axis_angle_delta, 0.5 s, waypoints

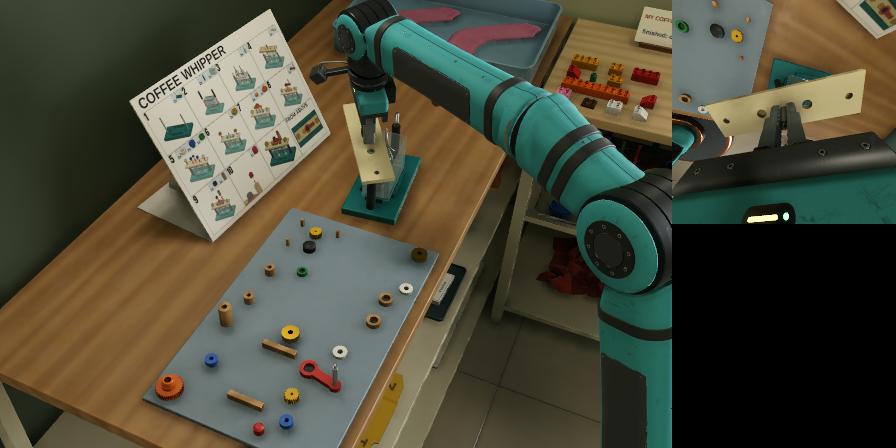R 508 -597 196, -2 -14 -99, 26 -96 13, 9. Camera 458 527 980, 7 -74 -67, -100 -10 1

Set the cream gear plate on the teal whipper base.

position: -1.4 -8.4 0.6; rotation: -0.02 -0.19 -0.98 16.7; gripper: 0.0
